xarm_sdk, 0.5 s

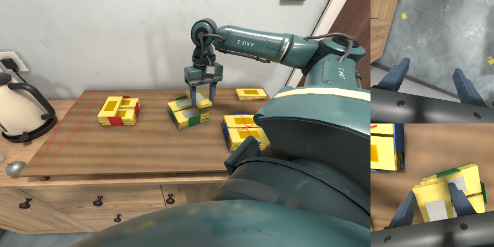R 352 -409 952, -12 5 -99, 44 90 -1, 55. L 248 398 1042, -1 0 -100, -87 50 1, 76. Base. Head -45 45. Camera 87 -57 1278, 50 -50 -71, -71 -71 0
right.set_servo_cartesian([352.2, -409.3, 951.5, -179.4, -7.4, 154.0])
right.set_gripper_position(426)
left.set_servo_cartesian([247.6, 398.2, 1042.4, 179.7, -0.1, -119.9])
left.set_gripper_position(589)
base.move(0.0, 0.0, 0.0)
head.move(-45.0, 45.0)

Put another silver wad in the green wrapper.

right.set_servo_cartesian([358.3, -401.7, 948.1, -179.5, -7.7, 158.2])
right.set_gripper_position(406)
left.set_servo_cartesian([247.5, 398.1, 1042.4, 179.7, -0.2, -119.9])
base.move(0.0, -0.1, 0.0)
head.move(-44.9, 45.0)
